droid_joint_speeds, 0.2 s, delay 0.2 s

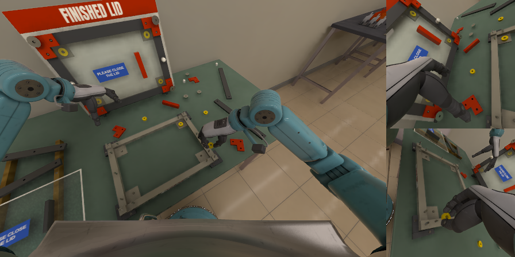R joints 45 33 -43 127 63 -84 -11, 383 -66 82, 0 -1 -100, 21 98 -1, 14, tips 15 32 124, 25 60 126, 6 62 125. L joints 35 56 -11 120 58 -84 16, 492 319 141, 0 0 -100, -95 30 0, 96, tips 15 12 123, 21 -106 124, 4 -106 125. Torso joints 257. Base. Head 0 55. Camera 160 0 501, 57 0 -82, 0 -100 0

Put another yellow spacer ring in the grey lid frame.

[-0.19, -0.02, -0.15, -0.12, -0.26, 0.22, -0.06, 1.00, 0.000, 0.000, 0.000, 0.000, 0.000, 0.000, 0.000, 0.000, 0.000, -0.01, 0.00, 0.01, 0.00, 0.00, 0.01, -0.01, 0.00, 0.000, 0.000, 0.000, 0.000, 0.000, 0.000, 0.000, 0.000, 0.000, 0.000, 0.000, 0.000, 0.00, 0.00, 0.00]
